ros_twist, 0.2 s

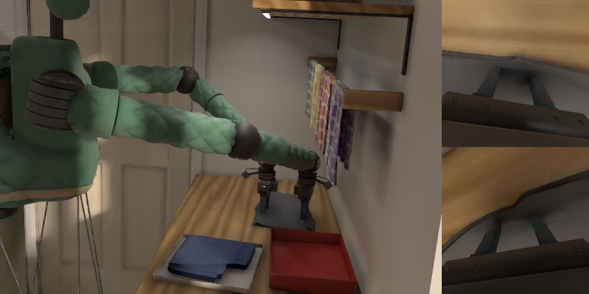R 953 172 817, 0 0 -100, -46 -89 0, 56. L 812 243 817, 0 0 -100, 46 89 0, 54. Base. Camera 251 -1641 1529, 19 95 -23, 98 -18 5

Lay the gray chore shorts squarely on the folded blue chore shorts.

right_twist: {linear: {x: -0.002, y: -0.001, z: -0.005}, angular: {x: 0.00, y: 0.00, z: 0.00}}
right_gripper: {position: 0.053}
left_twist: {linear: {x: -0.003, y: 0.001, z: -0.009}, angular: {x: 0.00, y: 0.00, z: 0.00}}
left_gripper: {position: 0.054}
cmd_vel: {linear: {x: 0.000, y: 0.000}, angular: {z: 0.00}}
